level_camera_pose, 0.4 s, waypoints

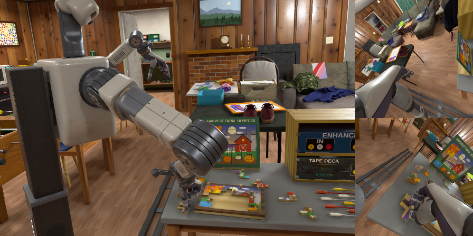R 1 588 982, 0 100 0, 18 0 98, 10, tips 15 34 124, 24 59 125, 6 59 125, -10 40 66, -21 39 60. L -106 164 1528, 0 100 0, -82 0 -58, 96, tips 15 12 123, 21 -106 124, 4 -106 125, -13 -107 122, -28 -104 102. Base. Camera 611, -1 25 97, 100 6 0
R500647495500600500518500598010t500500500i500500500m500500500r500500500l500500500 L473541632500600500418500442096t500500500i500500500m500500500r500500500l500500500 B500500500

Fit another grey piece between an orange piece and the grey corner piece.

R500647495500600500518500598000t500503500i500496500m500493500r500500499 B501501500
